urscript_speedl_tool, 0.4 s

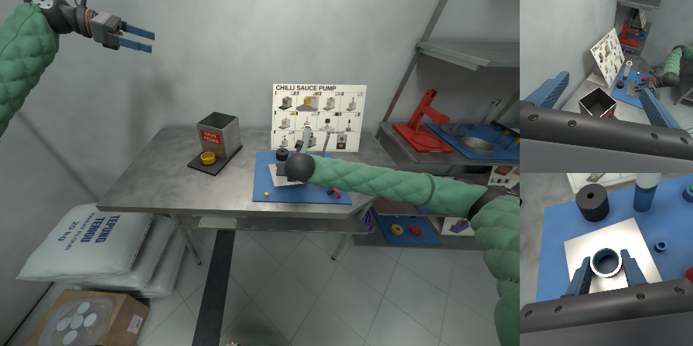R 113 504 568, -2 69 72, 100 0 2, 43. L -331 87 678, 90 32 30, 27 13 -95, 110. Base. Camera 540, 0 67 74, 100 0 0

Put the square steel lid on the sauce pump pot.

speedl(in_tool([0.047, 0.000, -0.043, 0.00, 0.00, 0.00]), a=5) # right
rq_move(178) # right
speedl(in_tool([-0.001, -0.001, 0.000, 0.00, 0.00, 0.00]), a=5) # left
rq_move(0) # left
set_base([0.000, 0.000, 0.000])
